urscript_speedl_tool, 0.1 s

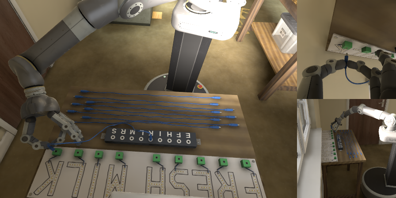R -325 576 206, 25 60 -76, 94 3 33, 2, tips 0 -15 160, 30 93 177, 0 11 162, -30 93 177. Base. Camera 645, 1 82 58, 100 -2 0

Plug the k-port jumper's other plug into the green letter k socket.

speedl(in_tool([0.000, 0.000, 0.000, 0.00, 0.00, 0.00]), a=5)
rq_move(255)
set_thumb([0.000, -0.030, 0.022])
set_index([0.000, 0.014, -0.002])
set_middle([0.000, 0.049, 0.042])
set_ring([0.000, 0.014, -0.002])
set_base([0.000, 0.000, 0.00])
